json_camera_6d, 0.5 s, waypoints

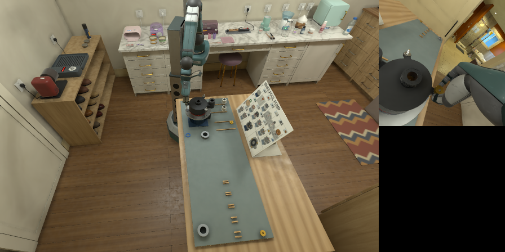R -16 -158 1210, 1 63 78, -16 77 -62, 13, tips 16 28 125, 15 67 126, 7 44 72. Base. Camera 1921, 0 -63 -78
{"arm": {"position": [-0.016, -0.158, 1.210], "rotation": [0.988, 0.118, -0.103, -0.157, 0.771, -0.618], "gripper": 0.013, "thumb": [0.016, 0.028, 0.125], "index": [0.015, 0.067, 0.126], "middle": [0.007, 0.044, 0.072]}, "base": [0.000, 0.000, 0.000]}

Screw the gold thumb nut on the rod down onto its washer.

{"arm": {"position": [-0.017, -0.158, 1.210], "rotation": [0.988, 0.118, -0.104, -0.157, 0.771, -0.617], "gripper": 0.006, "thumb": [-0.001, 0.033, 0.124], "index": [0.032, 0.061, 0.126], "middle": [0.007, 0.044, 0.071]}, "base": [0.000, 0.000, 0.000]}
